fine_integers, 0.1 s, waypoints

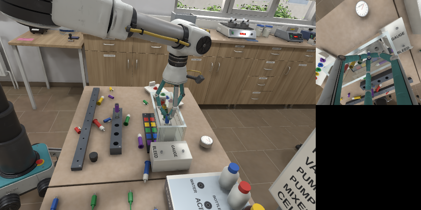R 549 -563 115, 0 0 -100, -100 -4 0, 10, tips 0 -9 199, 11 6 199, -11 6 199. Base. Camera 151 -961 526, 54 63 -55, 80 -59 10
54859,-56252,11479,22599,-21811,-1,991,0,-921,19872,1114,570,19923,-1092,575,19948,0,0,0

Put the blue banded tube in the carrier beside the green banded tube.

54839,-56262,11049,22534,-21832,-5,0,0,-174,19635,-470,-130,19328,493,-63,19399,3,5,10
